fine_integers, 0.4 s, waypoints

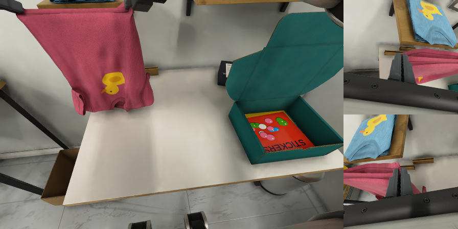R 556 28 1149, 78 33 -54, 26 -95 -20, 3. L 561 288 1150, 76 -36 -54, -30 -93 20, 2. Base. Head -8 50. Camera 116 -10 1248, 64 -9 -77, -14 -99 0
55591,2836,114872,-25109,-1991,-13106,313,56067,28768,115018,24943,-2540,12946,195,0,0,0,-1389,8738

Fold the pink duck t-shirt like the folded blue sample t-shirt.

54672,1574,111161,-25470,-1889,-12433,0,55136,27890,111346,25285,-2366,12304,0,-20,0,-5,-1387,8737
